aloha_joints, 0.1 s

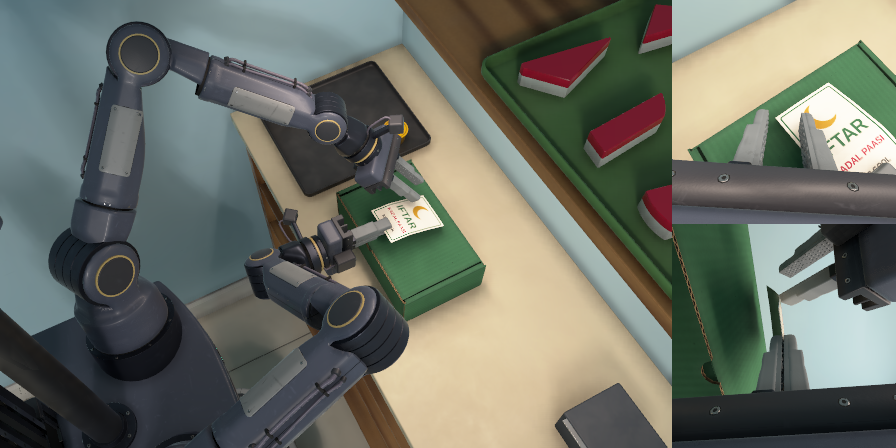R joints -17 78 35 104 25 -100 39, 533 105 128, 100 0 -7, 7 0 100, 0. L joints 27 41 36 94 -31 21 157, 619 149 134, 53 -43 -73, -63 -78 0, 28. Torso joints 522. Base. Camera 230 -466 1194, 18 49 -85, 90 -44 -6
[0.468, 0.709, 0.623, 1.637, -0.549, 0.363, 2.733, 0.25, -0.295, 1.353, 0.607, 1.810, 0.430, -1.743, 0.676, 0.00, 0.522, 0.000, 0.000, 0.000]

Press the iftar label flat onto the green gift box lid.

[0.328, 0.746, 0.492, 1.614, -0.467, 0.324, 2.694, 0.25, -0.295, 1.401, 0.599, 1.783, 0.425, -1.725, 0.691, 0.00, 0.522, 0.000, 0.000, 0.000]
